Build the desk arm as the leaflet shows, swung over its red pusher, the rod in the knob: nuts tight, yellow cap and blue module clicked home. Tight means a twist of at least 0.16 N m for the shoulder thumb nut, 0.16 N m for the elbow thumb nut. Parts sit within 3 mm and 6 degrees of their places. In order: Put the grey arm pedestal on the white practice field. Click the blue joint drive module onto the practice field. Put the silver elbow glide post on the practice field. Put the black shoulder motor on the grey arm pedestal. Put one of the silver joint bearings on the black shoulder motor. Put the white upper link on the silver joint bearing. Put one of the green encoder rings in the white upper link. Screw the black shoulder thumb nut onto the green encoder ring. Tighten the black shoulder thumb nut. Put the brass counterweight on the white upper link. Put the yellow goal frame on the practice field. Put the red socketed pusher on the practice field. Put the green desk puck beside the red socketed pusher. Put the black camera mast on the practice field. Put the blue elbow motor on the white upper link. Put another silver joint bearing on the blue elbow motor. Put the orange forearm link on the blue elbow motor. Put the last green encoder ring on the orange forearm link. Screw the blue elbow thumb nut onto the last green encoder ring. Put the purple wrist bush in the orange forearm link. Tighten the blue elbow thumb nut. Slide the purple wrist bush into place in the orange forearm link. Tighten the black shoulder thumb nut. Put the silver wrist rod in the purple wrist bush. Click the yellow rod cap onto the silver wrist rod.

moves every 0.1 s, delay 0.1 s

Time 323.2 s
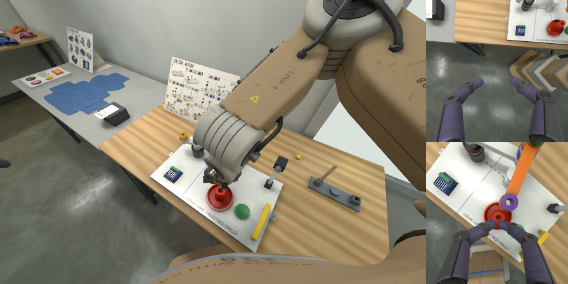C549 R508612305499596530600500505003t500490646i500509646e545514307 L397559292514595526589500453050t500534646i500467647e370503224 E487549

Rt500505500i500496500
Ri500495500
Rt500505498i500493497
Rt500511495i500483492
Rt500517491i500475486
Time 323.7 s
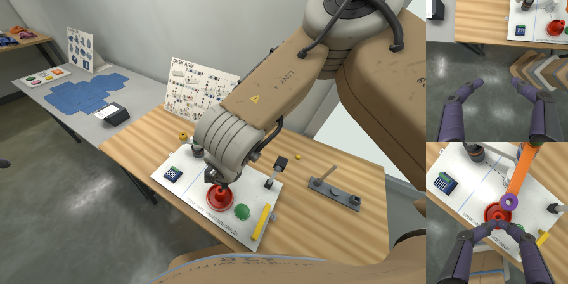C549 R508612305499596530600500505000t500495645i500506646e545514307 L397559292514595526589500453050t500534646i500467647e370503224 E487549

Ri500476487
Ri500477487
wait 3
R501491500499505500500t500512493i500481489e500490496
R502483502498511500500t500497498i500498496e501480492
R503476508497519501500t500481500i500517500e507478493
R504474514496526501500t500476501i500524501
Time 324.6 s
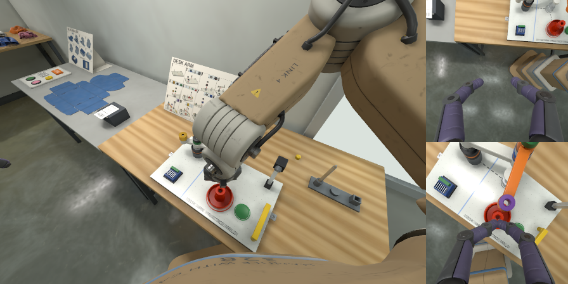C549 R509608305502596528600500494000t500493645i500506645e546507305 L397559292514595526589500453050t500534646i500467647e370503224 E487549

R506477519495530501500i500523502e512486498
R508481523495532502500e511487497
R509485525495532502500e511493500
R509488525495532503500
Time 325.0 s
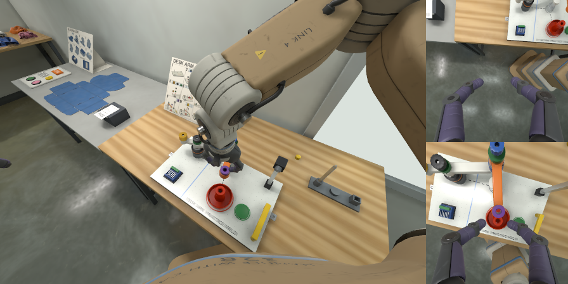C549 R511599314509598518588501452042t500470646i500529646e551503304 L397559292514595526589500453050t500534646i500467647e370503224 E487549

R509492525496532503500t500499500
R509495525497532504500
R510496526497532504500
R510497526498531505500
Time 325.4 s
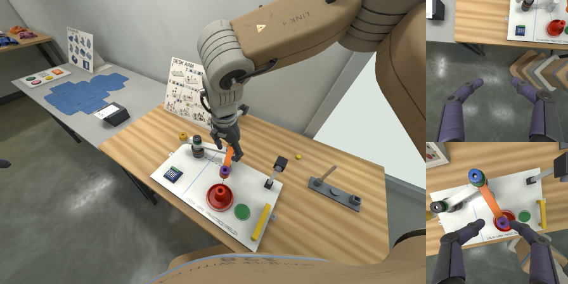C549 R514597323511599508561500421044t500470646i500530646e555505306 L397559292514595527589500453050t500534646i500467647e369503224 E487549

R511498527498532505500
R511499527499531505500
R512500528500530505500
R512501529500529505500
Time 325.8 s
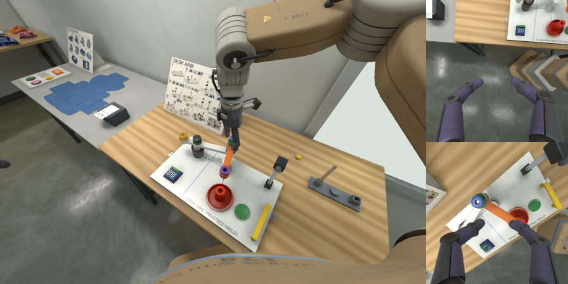C549 R518596335506600501519500402044t500469646i500530646e560509309 L397559291514595527589500453050t500534646i500467647e369503224 E487549

R510502525500522504500
R508501519501515502500
R505500509501508501500
hold
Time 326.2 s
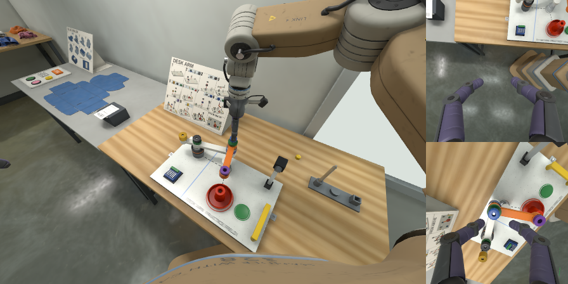C549 R522597345501600499486499401044t500469646i500530646e561513311 L397559291514595526589500453050t500534646i500467647e369503224 E487549

hold
hold
hold
hold
hold
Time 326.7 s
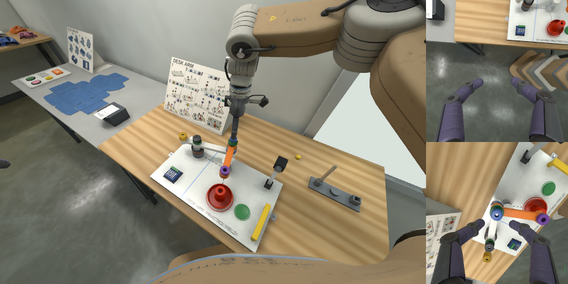C549 R522597346500600500483500401044t500469646i500530646e562513311 L397559291514595527589500453050t500534646i500467647e369503224 E487549

R501509499
R502518499
R502520499
R502516499
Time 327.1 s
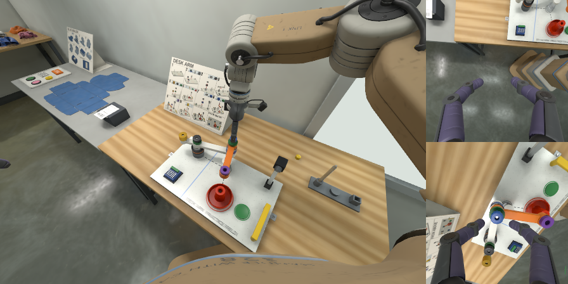C549 R522602346500600500483500401044t500469646i500530646e562516312 L397559291514595527589500453050t500534646i500467647e369503224 E487549

R502513499501500500500
R502510499
hold
hold
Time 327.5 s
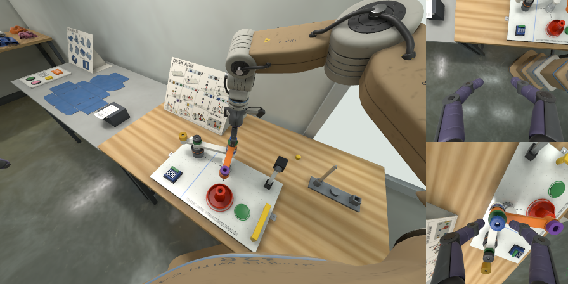C549 R522608346500600500483500401044t500469646i500530646e562520313 L397559291514595526589500453050t500534646i500467647e369503224 E487549

hold
Rt500505500i500495500
hold
Rt500505500
Rt500505500i500495500
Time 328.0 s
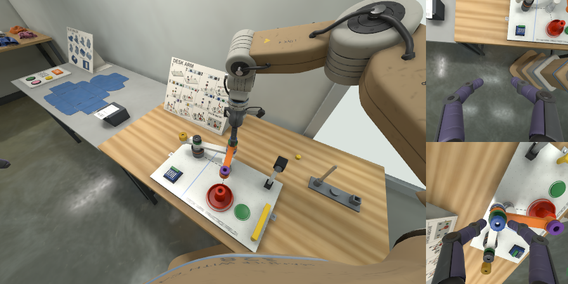C549 R522608347500600500483500401035t500474646i500526646e562520313 L397559291514595526589500453050t500534646i500467647e369503224 E487549

Rt500505500i500496500
Rt500505500i500496500
Rt500505500i500496500
Rt500505500i500496500
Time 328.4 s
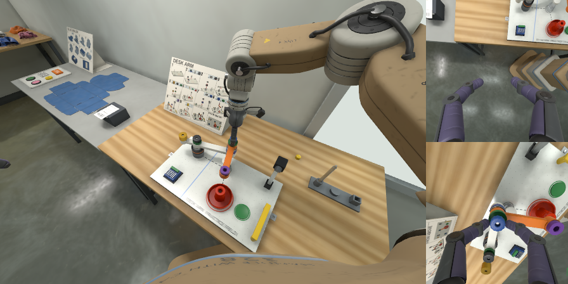C549 R522608347500600500483500401026t500479646i500522646e562520313 L397559291514595526589500453050t500534646i500467647e369503224 E487549

Rt500501500i500499500
Rt500509496i500487495
Rt500518492i500473488
Rt500524488i500465482
hold
Rt500523489i500466483
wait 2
R501497499
R500496499
R500495498500501500500
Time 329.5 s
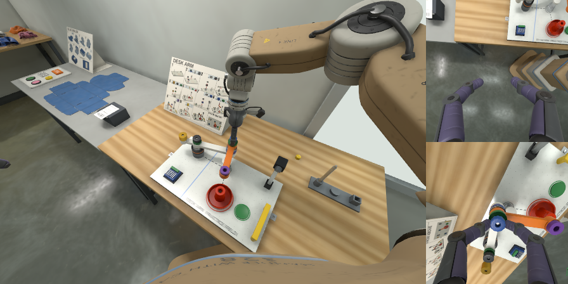C549 R522608347500600500483500401020t500483645i500520646e562520313 L397559291514595526589500453050t500534646i500467647e369503224 E487549

R500496496500502500500
R500497495500503500500
R500498495500503501500
R501498496500502501500
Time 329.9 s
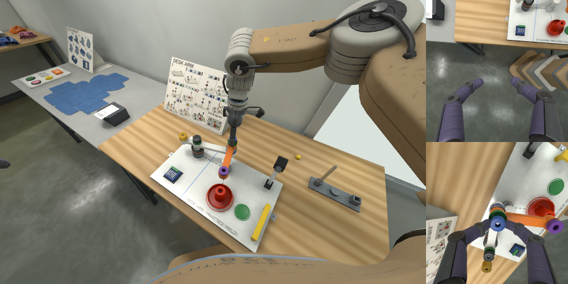C549 R521607346500600500480500402020t500483645i500520646e561519313 L397559291514595526589500453050t500534646i500467647e369503224 E487549

hold
hold
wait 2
R500498494500504500500
R498498489500508500500
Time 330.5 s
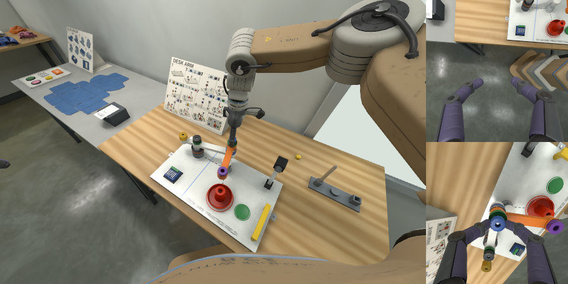C549 R521607345500600500479500402020t500483645i500520646e562519313 L397559291514595526589500453050t500534646i500467647e369503224 E487549

R497498487500509500500
R496498487500510500500
R496497488500510500500e496497499
R496497488500509500500e496494498
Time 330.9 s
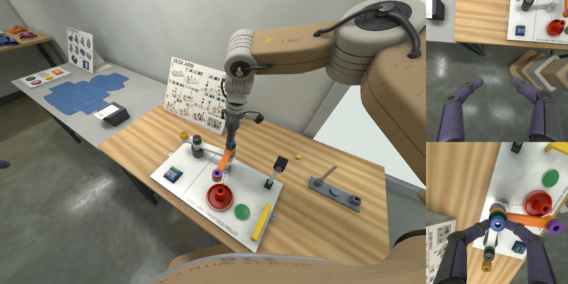C549 R520607341500600500467500406020t500483645i500520646e563520313 L397559291514595526589500453050t500534646i500467647e369503224 E487549

R498499490500507500500e497497499
R499500491500506500500e498498499
R501499494
R502499496
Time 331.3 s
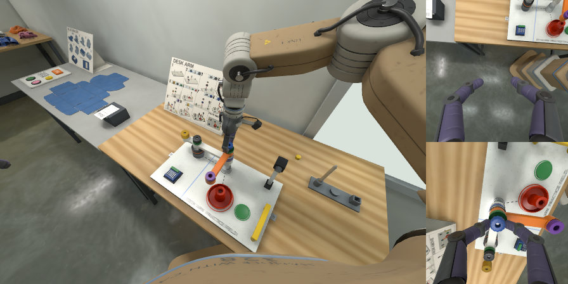C549 R518607337500600501457501410020t500482645i500520646e563518312 L397559291514595526589500453050t500534646i500467647e369503224 E487549

hold
hold
hold
R502499498499511500500
R502499498499520500500
